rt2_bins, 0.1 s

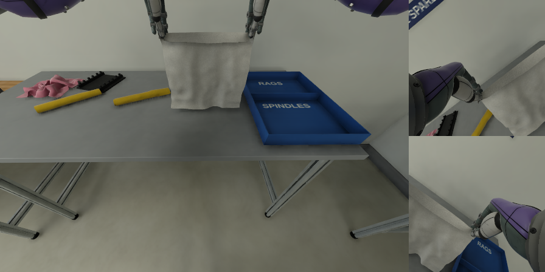R 716 -138 1147, 31 3 -95, 94 10 31, 0, tips 15 38 126, 22 51 126, 4 49 126, -12 47 122. L 713 124 1146, 31 -3 -95, -94 10 -32, 0, tips 15 -39 125, 22 -52 126, 4 -50 126, -12 -47 122. Base. Head 0 46. Camera 187 0 1239, 70 0 -72, 0 -100 0

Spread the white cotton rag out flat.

0 138 127 133 128 124 128 255 128 128 128 128 128 128 128 128 128 128 128 128 138 127 133 128 125 129 255 128 128 128 128 128 128 128 128 128 128 128 128 128 128 128 128 128
